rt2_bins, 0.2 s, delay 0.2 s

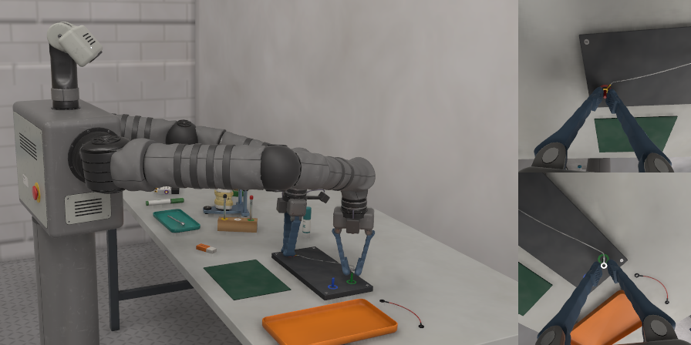R 624 -382 905, 5 1 -100, 74 -67 3, 11. L 587 -146 880, -7 3 -100, -34 -94 0, 7. Camera -436 -1608 1585, 51 82 -26, 85 -53 3

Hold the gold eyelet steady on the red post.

0 128 128 127 128 128 128 255 128 128 128 128 128 128 237
